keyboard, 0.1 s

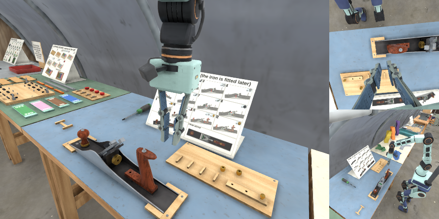R 25 235 378, -1 100 0, -89 0 45, 19. Base. Camera 423, 2 41 91, 100 -4 0

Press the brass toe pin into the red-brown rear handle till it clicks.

> d24 s2
